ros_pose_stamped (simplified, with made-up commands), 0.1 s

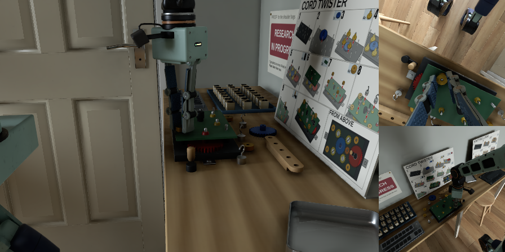R 432 47 66, 0 1 -100, -67 74 1, 22. Base. Camera 401 -610 261, 7 95 -30, 100 -8 -2
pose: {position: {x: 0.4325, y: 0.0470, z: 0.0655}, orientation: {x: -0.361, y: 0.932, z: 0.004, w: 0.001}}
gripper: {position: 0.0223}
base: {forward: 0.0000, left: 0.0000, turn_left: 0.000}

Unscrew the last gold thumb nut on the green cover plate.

pose: {position: {x: 0.4323, y: 0.0460, z: 0.0655}, orientation: {x: -0.576, y: 0.817, z: 0.002, w: 0.003}}
gripper: {position: 0.0144}
